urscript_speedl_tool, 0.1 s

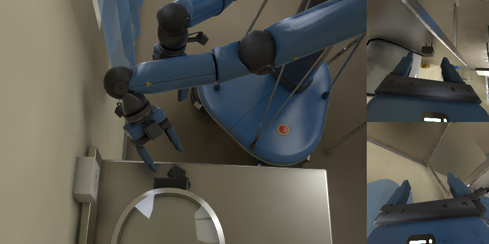R 9 1134 558, -1 95 -31, 62 -23 -75, 94. L -4 1093 342, 46 70 -55, 77 0 64, 71. Camera 1166, 4 93 37, 100 -4 0

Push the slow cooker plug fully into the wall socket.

speedl(in_tool([0.000, 0.000, 0.000, 0.00, 0.00, 0.00]), a=5) # right
rq_move(0) # right
speedl(in_tool([-0.011, 0.006, 0.080, -0.10, -0.07, -0.02]), a=5) # left
rq_move(62) # left
